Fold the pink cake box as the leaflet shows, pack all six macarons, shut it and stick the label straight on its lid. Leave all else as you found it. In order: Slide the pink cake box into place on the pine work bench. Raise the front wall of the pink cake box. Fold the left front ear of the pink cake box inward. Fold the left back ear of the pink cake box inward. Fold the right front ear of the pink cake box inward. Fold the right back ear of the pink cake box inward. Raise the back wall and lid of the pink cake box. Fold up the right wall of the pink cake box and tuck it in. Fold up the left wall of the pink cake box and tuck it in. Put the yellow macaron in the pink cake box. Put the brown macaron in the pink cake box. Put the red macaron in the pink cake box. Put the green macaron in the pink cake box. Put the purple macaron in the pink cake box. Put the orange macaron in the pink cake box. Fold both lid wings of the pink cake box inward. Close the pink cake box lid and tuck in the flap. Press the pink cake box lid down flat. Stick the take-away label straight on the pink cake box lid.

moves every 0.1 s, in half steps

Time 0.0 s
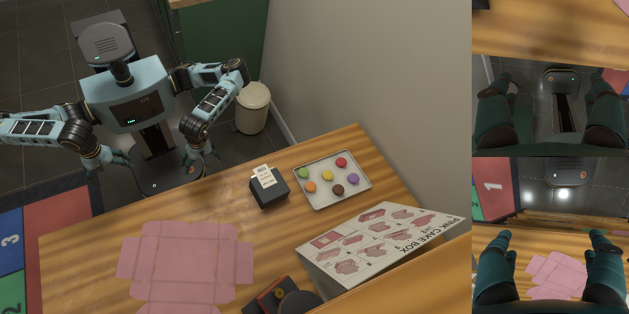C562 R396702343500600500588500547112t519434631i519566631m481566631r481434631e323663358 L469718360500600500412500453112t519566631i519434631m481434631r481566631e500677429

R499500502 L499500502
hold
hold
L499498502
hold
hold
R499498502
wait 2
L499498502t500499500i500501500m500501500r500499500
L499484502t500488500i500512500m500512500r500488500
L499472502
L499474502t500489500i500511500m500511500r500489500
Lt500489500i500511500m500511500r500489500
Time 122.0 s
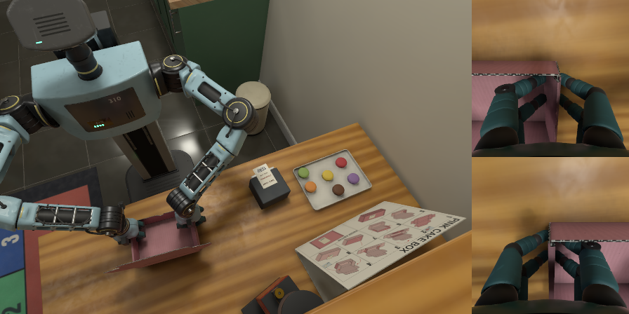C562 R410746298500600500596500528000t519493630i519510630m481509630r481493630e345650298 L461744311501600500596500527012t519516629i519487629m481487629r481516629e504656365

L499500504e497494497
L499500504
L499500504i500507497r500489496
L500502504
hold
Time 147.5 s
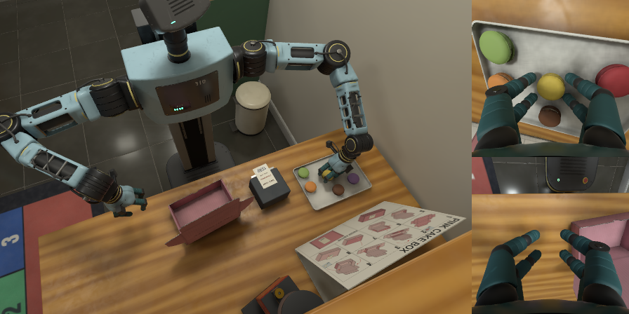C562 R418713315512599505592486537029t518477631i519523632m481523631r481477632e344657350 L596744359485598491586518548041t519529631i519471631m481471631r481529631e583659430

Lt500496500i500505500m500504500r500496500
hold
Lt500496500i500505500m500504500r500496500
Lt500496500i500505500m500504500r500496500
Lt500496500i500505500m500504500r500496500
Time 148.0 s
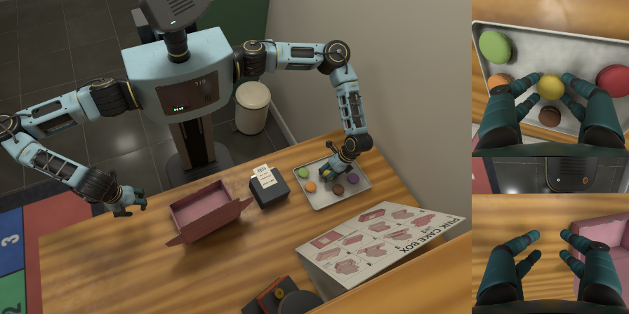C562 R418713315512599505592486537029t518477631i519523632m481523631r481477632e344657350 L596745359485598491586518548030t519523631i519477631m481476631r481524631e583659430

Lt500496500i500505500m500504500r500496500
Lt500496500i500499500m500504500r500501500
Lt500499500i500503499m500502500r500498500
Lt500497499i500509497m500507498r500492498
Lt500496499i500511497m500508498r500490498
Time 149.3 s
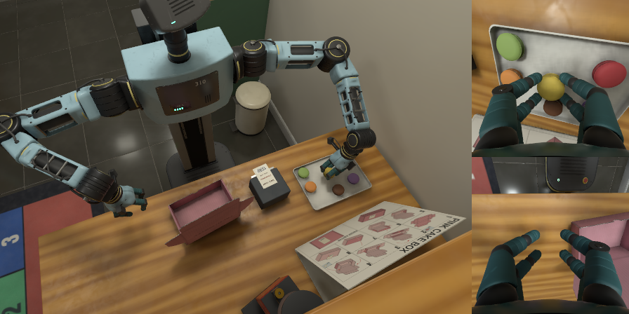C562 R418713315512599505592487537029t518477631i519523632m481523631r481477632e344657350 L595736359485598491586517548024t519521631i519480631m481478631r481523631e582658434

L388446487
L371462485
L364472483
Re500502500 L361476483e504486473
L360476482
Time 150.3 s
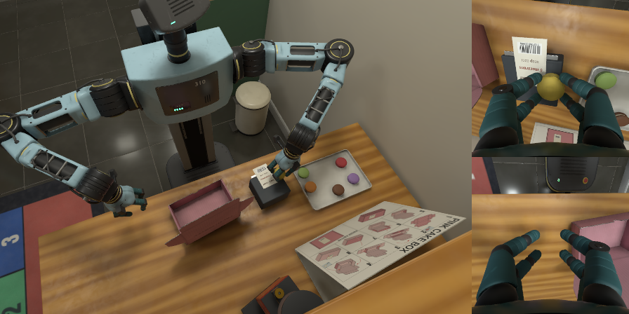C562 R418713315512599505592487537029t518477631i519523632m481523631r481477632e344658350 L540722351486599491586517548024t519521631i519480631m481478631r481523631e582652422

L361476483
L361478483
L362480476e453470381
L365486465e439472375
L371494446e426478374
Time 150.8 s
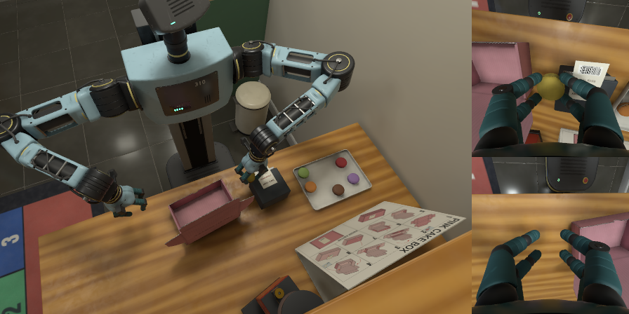C562 R418713315512599505592487537029t518477631i519523632m481523631r481477632e344658350 L511718345486599492586516549024t519521631i519480631m481478631r481523631e575645398

L380500432
L385506421
L391510415
L390512412
L393512412e395520419
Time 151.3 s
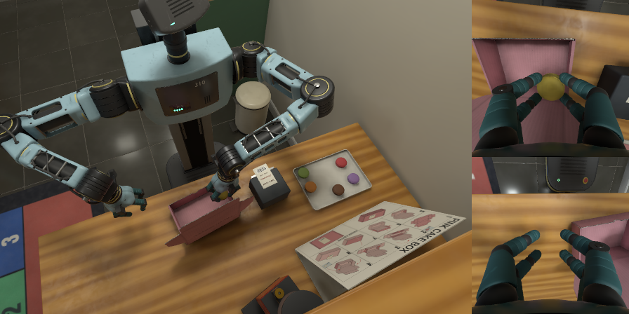C562 R418713315512599505592487537029t518477631i519523632m481523631r481477632e344658350 L487719328486599492586516548024t519521631i519480631m481478631r481523631e556646374

L393512412e387522428
L398518413e383528438
L411540426
L429566441
L457594464
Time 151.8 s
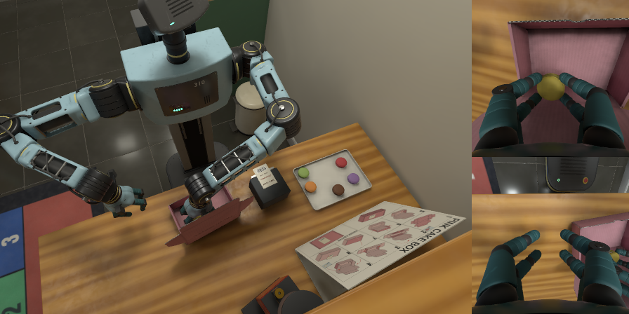C562 R417713315512599505592486537029t518477631i519523632m481523631r481477632e344658350 L468724311486599493586516549024t519521631i519480631m481478631r481523631e533653361

L478608485
L491598497e470550494
L497574503e479536496
L500544503e492522500
hold
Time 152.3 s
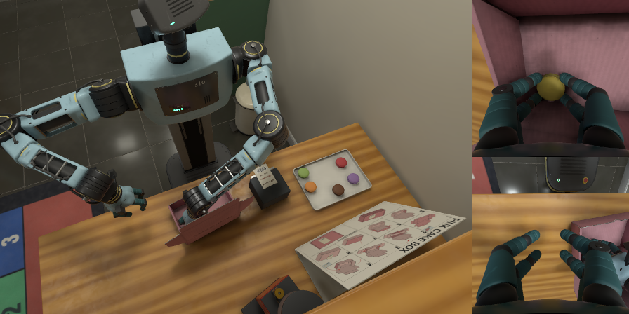C562 R418713315513599505592486537029t518477631i519523632m481523631r481477632e344658350 L464744308485599492586517548024t519521631i519480631m481478631r481523631e527663359

hold
L500500503500500500500
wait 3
Lt500498499i500503499m500503499r500496499
Lt500499500i500499500m500499500r500499500
Lt500502500i500498500m500498500r500502500
Lt500505500i500496500m500496500r500504500
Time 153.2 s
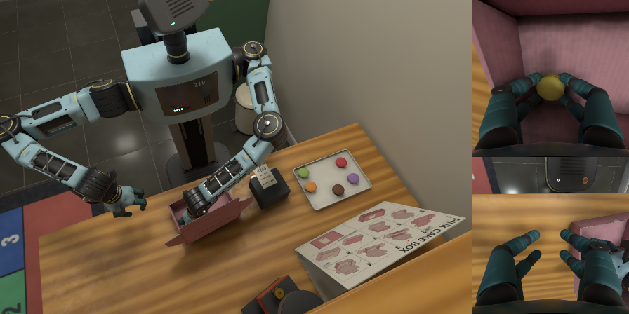C562 R417713315513599505592486537029t518477631i519523632m481523631r481477632e344658350 L464745308485599492586517548026t519521631i519479631m481477631r481524631e527664359

Li500496500m500496500r500505500
Lr500503500
Lt500502500i500497500m500499500r500501500
L503498503
hold
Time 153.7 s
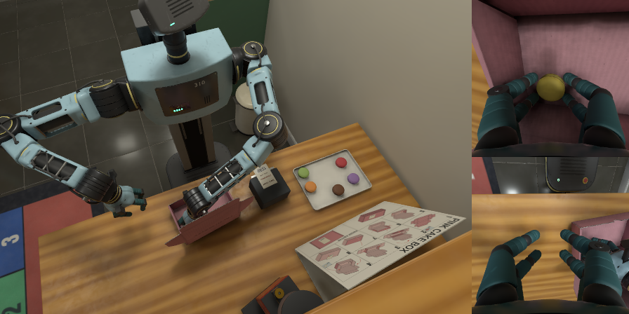C562 R417713315513599505592486537029t518477631i519523632m481523631r481477632e344658350 L464745308485599492586517548036t519526631i519474631m481473631r481527631e527664359

Li500499500
L501482501
L500450503
L500414503
L502386504e514440503
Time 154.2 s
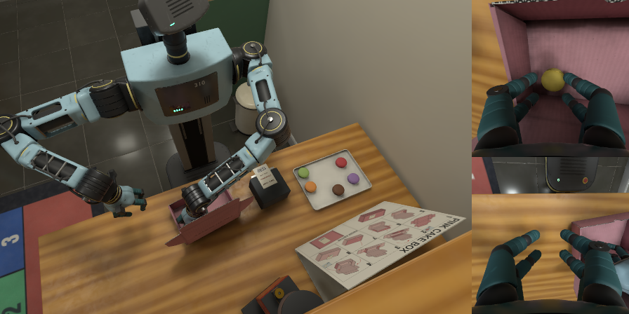C562 R417713315513599505592486537029t518477631i519523632m481523631r481477632e344658350 L464736308485598491586517548037t519527631i519473631m481473631r481527631e528660359

L519384518
L545402543501500499500
L572430566503500497500
L592460583e600458546
L601478591503500497500e606468557
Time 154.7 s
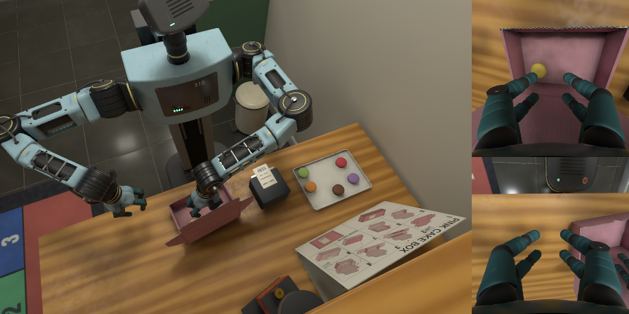C562 R418713315513599505592486537029t518477631i519523632m481523631r481477632e344658350 L476719318486599491586517548037t519527631i519473631m481473631r481527631e543648365

L605488595504500496500e605474567
L605492598e598482574
L605492598506500497500e594486584
L608492592506500497500t500502500i500498500m500498500r500502500e588490593
L614496584506500494500
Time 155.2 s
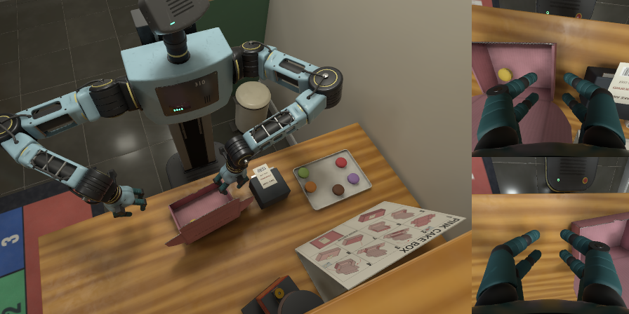C562 R417713315513599505592486537029t518477631i519523632m481523631r481477632e344658350 L499717338488599492586514549039t519527631i519472631m481473631r481528631e564643382

L622498567
L628504545506502494500
L636506525506502494500
L639510511506500494500e540516588
L642510502506500494500e530512579
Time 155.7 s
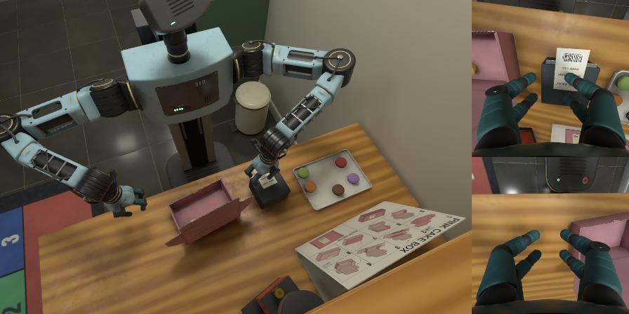C562 R418713315513599505592486537029t518477631i519523632m481523631r481477632e344658350 L527718345491599495587511549041t519528631i519471631m481471631r481529631e578646404

L640512498504500493500
L640512498
L640512498503500494500
L643512498504498493500
L643510498
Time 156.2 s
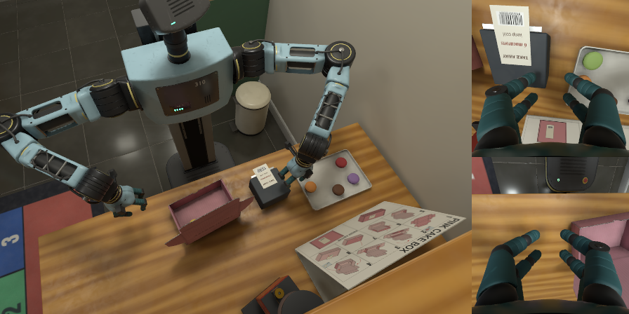C562 R418713315513599505592486537029t518477631i519523632m481523631r481477632e344658350 L556721345494600497587507549041t519528631i519471631m481471631r481529631e582650417

L643510498503500491500e503506520
L641512497e502504510
L641512497503500491500e500502500
L641510497e500506489
L641510500504500493500e498506479
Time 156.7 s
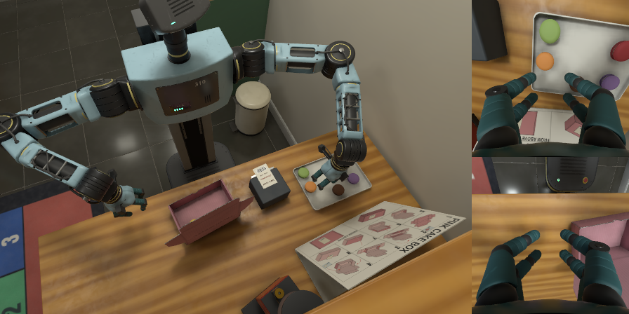C562 R418713315513599505592486537029t518477631i519523632m481523631r481477632e344658350 L586723344497600499587503549041t519528631i519471631m481471631r481529631e582651419

L641512500e496508469
L616510500501500493500e495502470
L571504501e497500480
L531500502e498500490
hold
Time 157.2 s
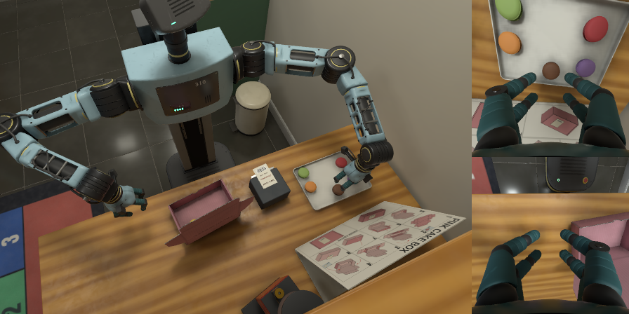C562 R418713315512599505592486537029t518477631i519523632m481523631r481477632e344658350 L604724344499600500587500549041t519528631i519471631m481471631r481529631e582652415

hold
hold
L503534500
L506568500
L506590500
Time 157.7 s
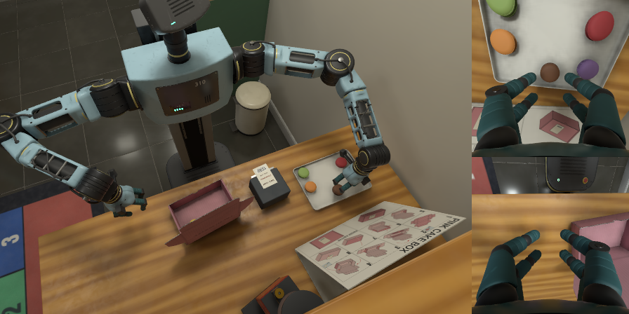C562 R418713315513599505592486537029t518477631i519523632m481523631r481477632e344658350 L605731343500600500587500549041t519528631i519471631m481471631r481529631e581654413

L506590500
L503574500
L500556503
L500532503
hold
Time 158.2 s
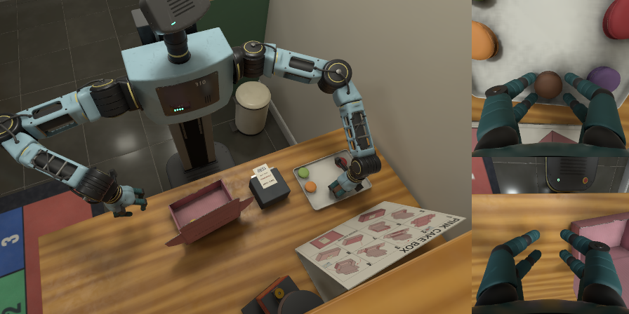C562 R418713315512599505592486537029t518477631i519523632m481523631r481477632e344658350 L606744343500600500587500549041t519528631i519471631m481471631r481529631e581660409

hold
L499500501t500496500i500505500m500505500r500495500
hold
Lt500496500i500505500m500505500r500495500
Lt500496500i500505500m500505500r500495500
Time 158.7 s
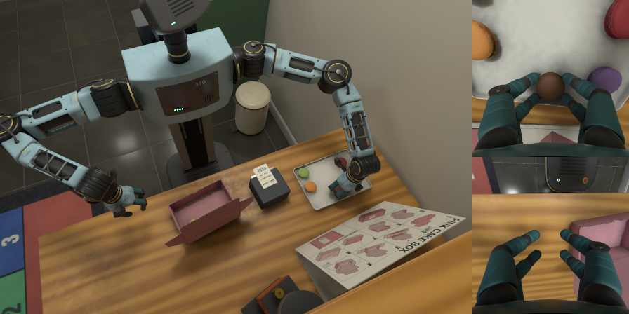C562 R418713315512599505592486537029t518477631i519523632m481523631r481477632e344658350 L606745343500600500587500549032t519524631i519476631m481476631r481524631e581660409

Lt500496500i500505500m500505500r500495500
Lt500496500i500505500r500495500
Lt499500500i500502500m500501500r500498500
Lt500497499i500506498m500506498r500493498
Lt500495498i500509497m500509497r500491497
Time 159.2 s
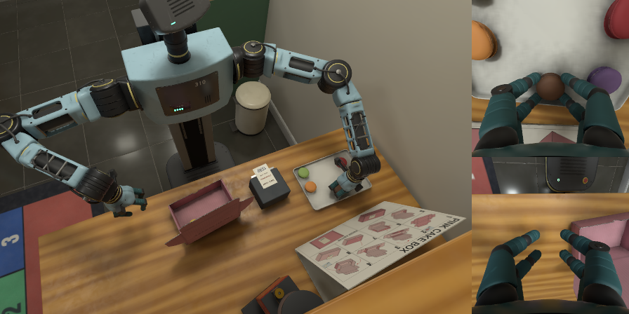C562 R418713315512599505592486537029t518477631i519523632m481523631r481477632e344658350 L606745343500600500587500549028t519523631i519479631m481478631r481522631e581660409

hold
hold
L497462503t500496499r500493498
L490428502m500507498e503470520
L455416498i500507498e505462530
L415428496e503464525
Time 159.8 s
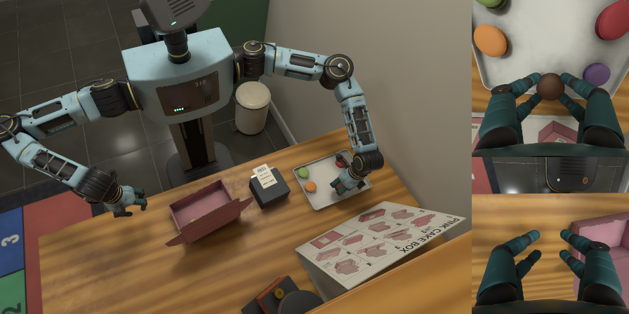C562 R418713315512599505592486537029t518477631i519523632m481523631r481477632e344658350 L604736343500600500587500549027t519522630i519479631m481479631r481521631e581656413

L384450494
L368466493
L361476492
L358478492
L357478493e492482470
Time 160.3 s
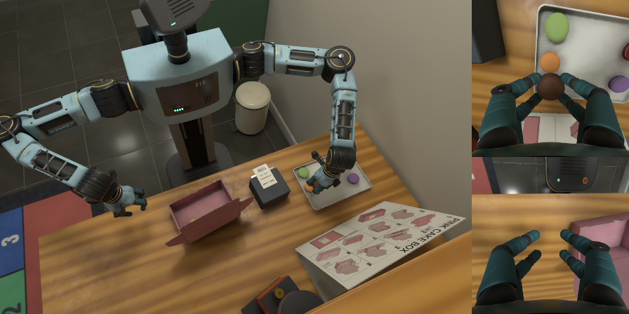C562 R418713315512599505592486537029t518477631i519523632m481523631r481477632e344658350 L577728341501600500587499549027t519522630i519479631m481479631r481521631e581652415

L357478493
L357480493
L357480493
L357480493e477478440
L357480493
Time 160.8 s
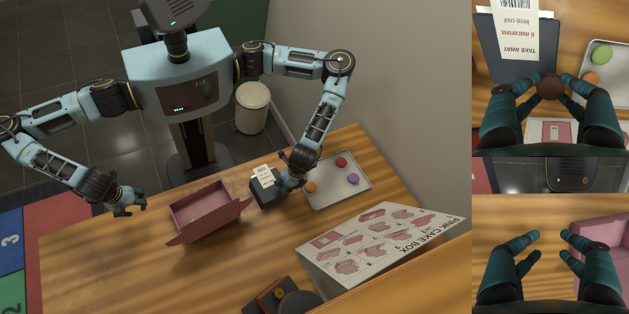C562 R418713315512599505592487537029t518477631i519523632m481523631r481477632e344658350 L547724339501600500587499549027t519522630i519479631m481479631r481521631e579648405

L357480493
L357480493
L357480493e447480416
L358480492e436478414
L360484485
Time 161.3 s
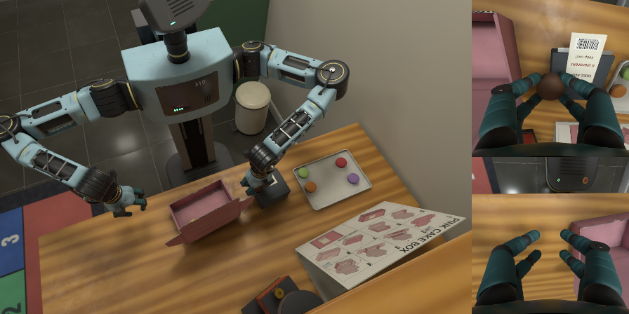C562 R418713315512599505592487537029t518477631i519523632m481523631r481477632e344658350 L517720336501600500587499549027t519522630i519479631m481479631r481521631e569643388

L362490473
L369500455
L375508436
L382516423e388522420
L389524419
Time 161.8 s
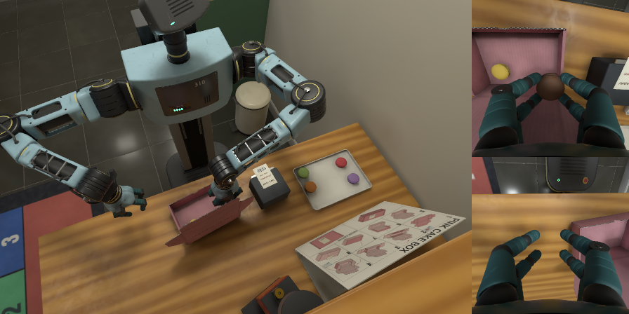C562 R417713315512599505592487537029t518477631i519523632m481523631r481477632e344658350 L490720325501600501587498549027t519522630i519479631m481479631r481521631e549645369

L405546429
L427572444
L455598466
L478610485e457562484
L493598496
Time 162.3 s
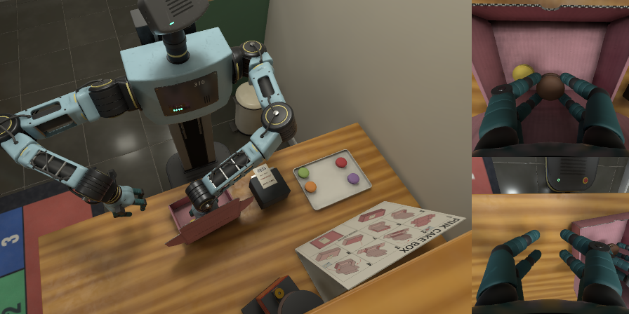C562 R417713315513599505592486537029t518477631i519523632m481523631r481477632e344658350 L476736314501600501587499549027t519522630i519479631m481479631r481521631e531656360

L499576501
L500544503
L500520503
hold
hold
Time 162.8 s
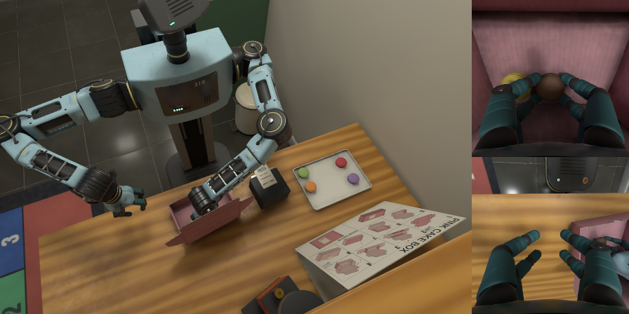C562 R417713315513599505592486537029t518477631i519523632m481523631r481477632e344658350 L476745313500600500587500549027t519522630i519479631m481479631r481521631e530661360

Lt500497500i500506499m500505499r500494499
Lt500499500i500502500m500502500r500498500
Lt500501500i500499500m500499500r500501500
Lt500503500i500497500m500497500r500503500
Lt500504500i500496500m500496500r500504500
hold
Lt500501500i500497500r500503500
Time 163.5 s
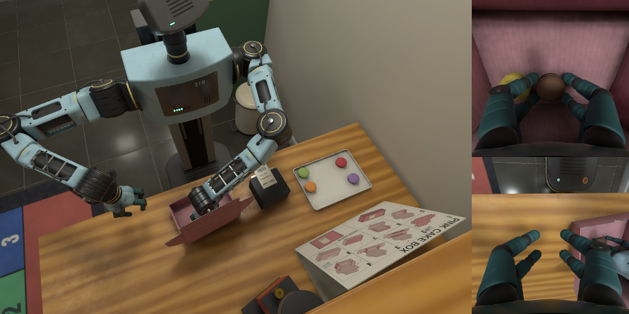C562 R417713315513599505592486537029t518477631i519523632m481523631r481477632e344658350 L476746313500600500587500549035t519526631i519475631m481475631r481525631e530661360

Lm500498500
Lm500499500
hold
L500494503
L500468503
L500434503
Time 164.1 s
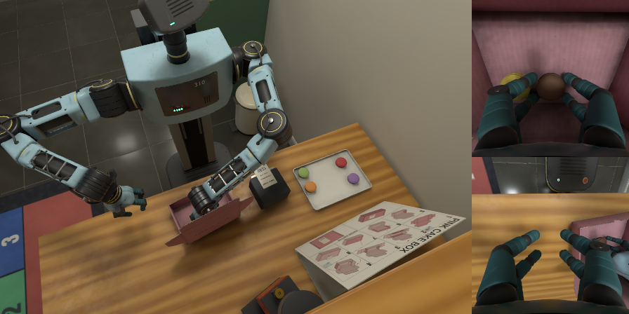C562 R417713315513599505592486537029t518477631i519523632m481523631r481477632e344658350 L476744313500600500587500549036t519526631i519473631m481474631r481527631e530661360

L503398503m500499500e513442504
L509380508t500501500
L528390532501500499500
L555414558503500497500
L577444582504500496500
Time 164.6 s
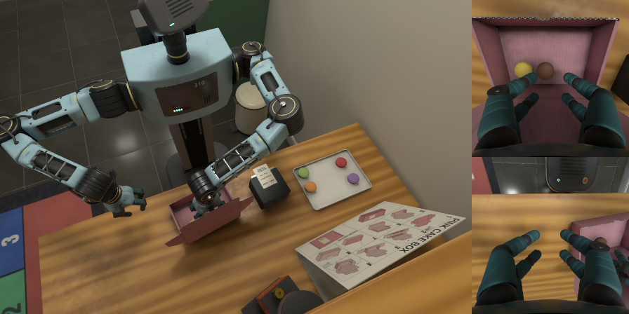C562 R417713315513599505592486537029t518477631i519523632m481523631r481477632e344658350 L480723317501600500587500549037t519527631i519473631m481473631r481527631e538648363

L591468596504500496500e597464554
L597482601504500496500e593468562
L599488602504500496500t500502500i500498500m500498500r500502500
L603492598506500494500
L608494589i500498500
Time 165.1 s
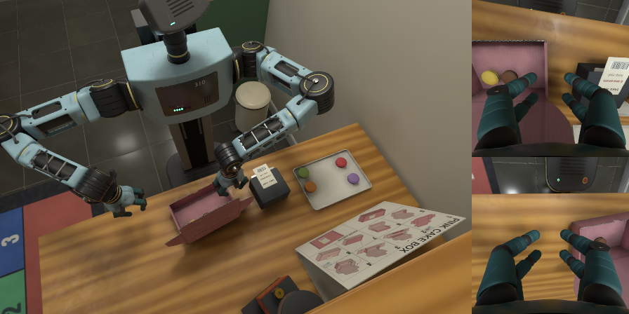C562 R417713315513599505592486537029t518477631i519523632m481523631r481477632e344658350 L500718338503600501587497549040t519528631i519472631m481472631r481528631e559641378

L619498575506500494500e583496596
L626502562e574500602
L631506551506498494500
L634508542506498494500
L637510539
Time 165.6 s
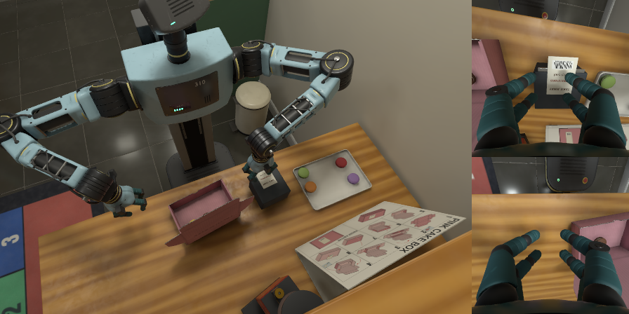C562 R418713315513599505592486537029t518477631i519523632m481523631r481477632e344658350 L526719350506600503587493549041t519529631i519471631m481471631r481529631e575642400

L637510539504500493500
L637510539
L635510538504500493500e523530600
L635510538e515532594
L635510538504500493500e509540586
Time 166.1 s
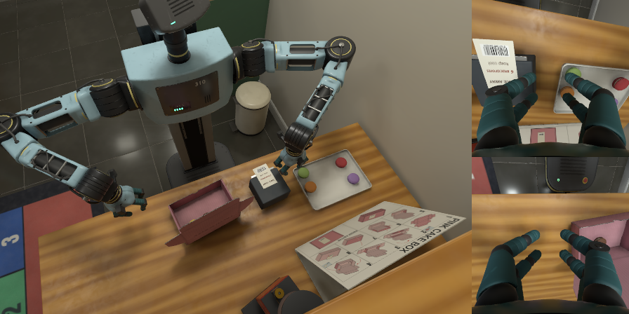C562 R418713315513599505592486537029t518477631i519523632m481523631r481477632e344658350 L555721358509600505587490549041t519529631i519471631m481471631r481529631e582649423

L637510539e502536576
L637510539504500493500
L637510539
L637510539503500494500
L637510539504500493500
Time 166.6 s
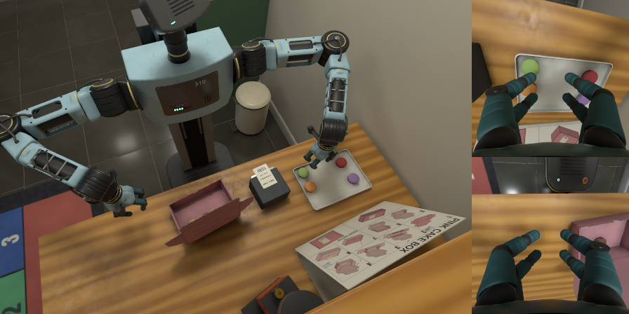C562 R418713315513599505592486537029t518477631i519523632m481523631r481477632e344658350 L584723366511599506587487548041t519529631i519471631m481471631r481529631e582656438

L637508539
L635508538504500493500
L628508537
L591506526501500493500
L548502516
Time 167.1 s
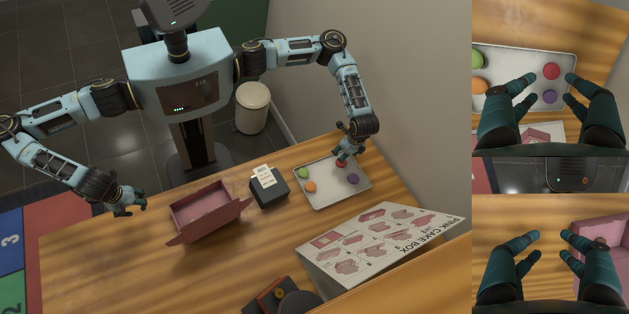C562 R418713315513599505592486537029t518477631i519523632m481523631r481477632e344658350 L611725373514599508586484548041t519529631i519471631m481471631r481529631e581658441

L517500508
hold
hold
hold
L503534503500498500500
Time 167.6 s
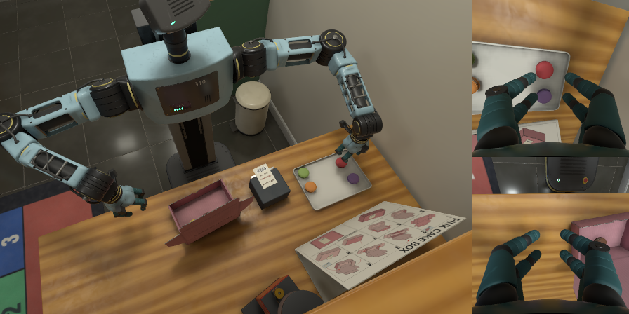C562 R418713315512599505592486537029t518477631i519523632m481523631r481477632e344658350 L613725374516598508586482548041t519529631i519471631m481471631r481529631e581658441

L504568504
L504588504
L504588504
L503572503
L500554503
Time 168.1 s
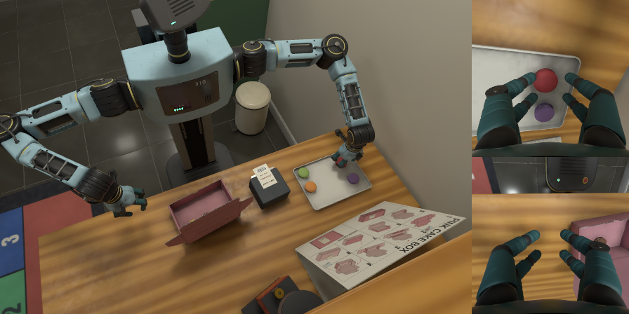C562 R418713315512599505592487537029t518477631i519523632m481523631r481477632e344658350 L614741374515598509586482549041t519529631i519471631m481471631r481529631e582659437

L499532501
hold
hold
Lt500496500i500505500m500505500r500494500
hold
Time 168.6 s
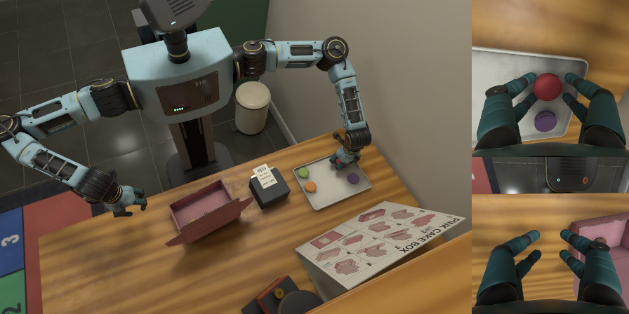C562 R418713315512599505592486537029t518477631i519523632m481523631r481477632e344658350 L614745374515598509586482549040t519528631i519472631m481472631r481528631e582659436

L499498501t500496500i500505500m500505500r500494500
Lt500496500i500505500m500505500r500494500
Lt500496500i500505500m500505500r500494500
Lt500496501i500501500m500502500r500499500
Lt499500500i500503499m500502499r500496499
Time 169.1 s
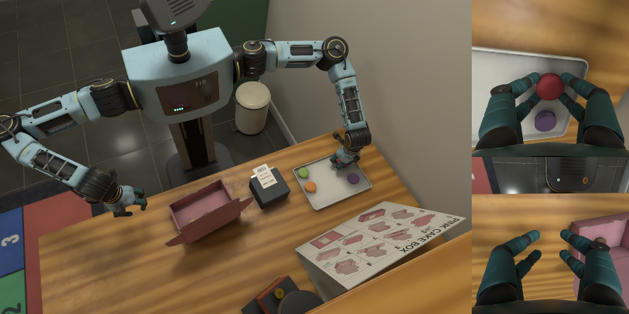C562 R418713315512599505592486537029t518477631i519523632m481523631r481477632e344658350 L614745374516598509586482549029t519523631i519477632m481477631r481522632e582659436

Lt500497499i500508498m500507498r500491497
Lt500496498i500510497m500509497r500489496
Lr500490497
hold
Lm500508498
hold
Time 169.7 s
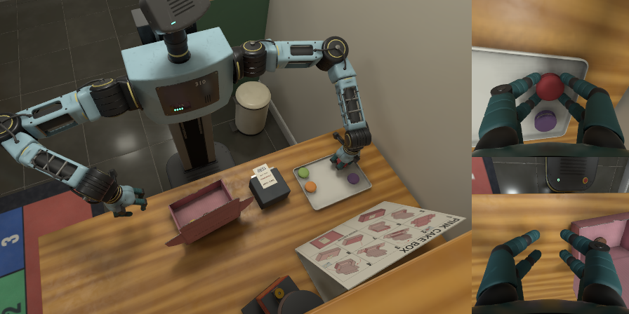C562 R418713315512599505592486537029t518477631i519523632m481523631r481477632e344658350 L614745374516598509586482549027t519522630i519478631m481478631r481520631e582659436

hold
L497462500
L490428499
L456418488
L419430475
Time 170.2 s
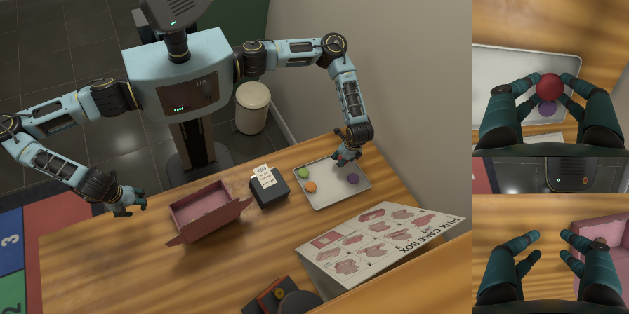C562 R418713315512599505592487537029t518477631i519523632m481523631r481477632e344658350 L610735373516598508586482549027t519522630i519478631m481478631r481520631e582659439

L387452464
L372468458501500501500
L365476456
L363480458
L363482458
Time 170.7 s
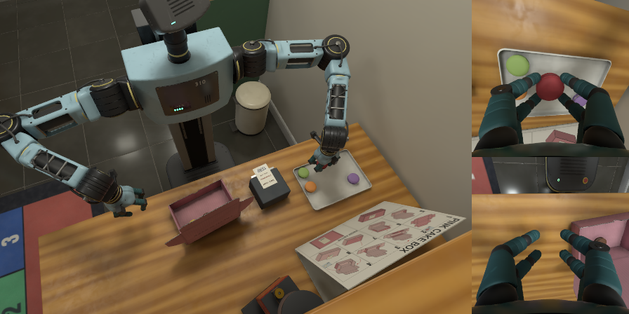C562 R418713315512599505592487537029t518477631i519523632m481523631r481477632e344658350 L583728363516598509586482548027t519522630i519478631m481478631r481520631e582657434

L363482458e501480426
L362482456
L362482456
L362482456
L360482458e476480392
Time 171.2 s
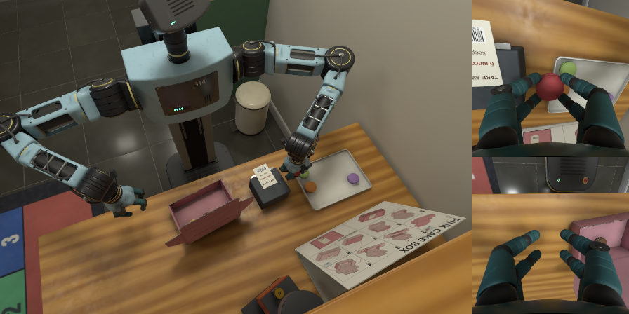C562 R418713315512599505592487537029t518477631i519523632m481523631r481477632e344658350 L555724353516598509585482548027t519522630i519478631m481478631r481520631e582653416

L360482458e468478389
L362482456e458478388
L363482458
L363482458
L362482456
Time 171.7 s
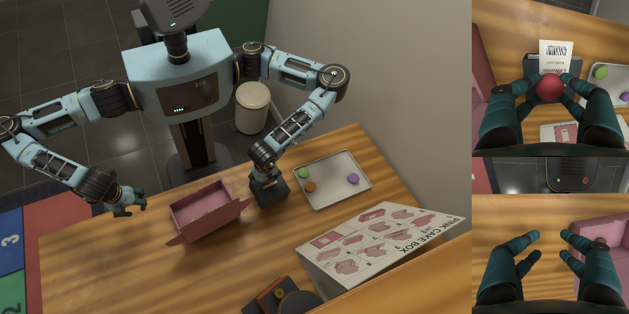C562 R418713315512599505592487537029t518477631i519523632m481523631r481477632e344658350 L526721343516598509585481548027t519522630i519478631m481478631r481520631e573649392

L362482456
L364486451e409496402
L367494445e397498408
L378506431
L389522422
